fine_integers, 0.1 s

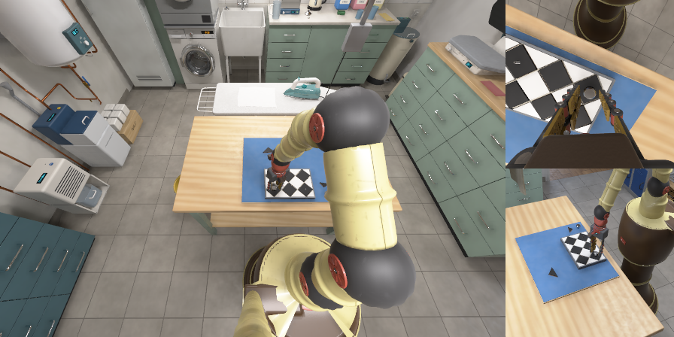R 446 76 959, 0 0 -100, -42 91 0, 41. Base. Camera 47 193 1809, 51 0 -86, 0 -100 0
44576,7586,95853,6828,-30651,21,4055,0,0,0

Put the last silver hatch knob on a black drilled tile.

44347,6624,97464,8729,-30157,40,4056,4,-1,-1
